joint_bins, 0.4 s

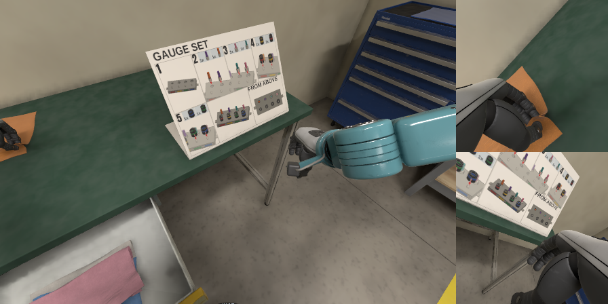R joints 123 44 -125 136 42 -70 105, 465 -170 933, 10 0 -99, 99 0 10, 50, tips 15 15 124, 21 80 125, 4 79 125. L joints 63 55 -30 39 55 -54 1, 579 664 863, 0 0 -100, -89 -46 0, 5, tips 17 -43 119, 21 -61 123, 4 -66 123. Torso joints 258. Base. Head 0 49. Camera 166 0 1310, 66 0 -75, 0 -100 0

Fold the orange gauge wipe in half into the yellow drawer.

128 128 128 128 128 128 128 132 128 128 128 128 128 128 128 128 128 133 125 127 119 127 130 123 16 127 135 132 128 125 130 128 130 129 128 128 128 128 128 128
